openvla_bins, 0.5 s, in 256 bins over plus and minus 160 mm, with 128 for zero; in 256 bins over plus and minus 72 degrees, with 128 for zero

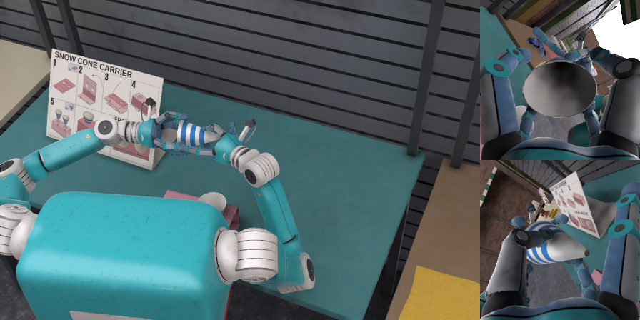R -88 -64 1769, -66 -42 63, 2 82 56, 32, tips 0 -20 124, 85 0 117, 0 26 123, -79 0 120. L -147 -68 1781, 98 4 -17, -5 -84 -54, 92, tips 0 53 123, 52 0 123, 0 -52 123, -51 0 123. Base. Camera 1536, -7 -69 -72

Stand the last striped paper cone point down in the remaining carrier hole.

128 128 128 128 128 128 35 128 128 128 128 128 128 128 128 128 128 128 128 129 128 128 128 128 128 156 128 123 128 122 128 128 128 134 128 134 128 128 128 128 128
